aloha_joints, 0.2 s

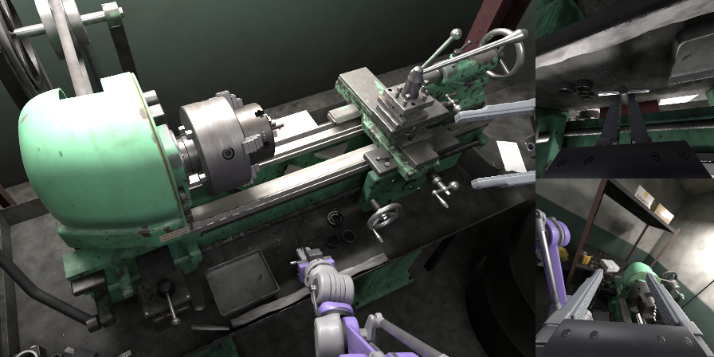R joints 36 -5 84 88 108 58, 379 -175 605, 30 95 -7, 88 -25 41, 80. L joints -25 40 146 -16 38 17, 564 -74 67, 70 -18 -69, 25 97 0, 11. Torso joints 283. Camera 177 228 992, 55 -27 -79, -42 -91 2
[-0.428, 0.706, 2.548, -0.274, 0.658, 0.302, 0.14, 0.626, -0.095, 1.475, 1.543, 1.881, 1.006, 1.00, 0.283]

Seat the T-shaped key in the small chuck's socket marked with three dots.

[-0.453, 0.551, 2.478, -0.323, 0.688, 0.373, 0.00, 0.627, -0.096, 1.475, 1.543, 1.881, 1.006, 1.00, 0.284]
